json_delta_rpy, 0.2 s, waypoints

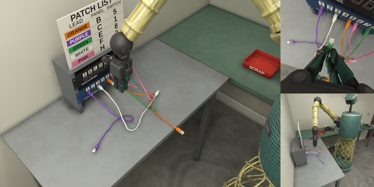R 749 -219 189, 8 -4 -100, -49 -87 -1, 12. Base. Camera 496 615 1029, 14 -68 -72, -98 -18 -2

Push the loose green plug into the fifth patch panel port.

{"arm": {"position": {"x": 16.1, "y": -48.8, "z": 11.9}, "rotation": {"roll": -0.4, "pitch": 0.1, "yaw": -3.8}, "grip": 0.00}, "base": {"forward": -0.1, "left": 0.0, "turn_left": 0.0}}
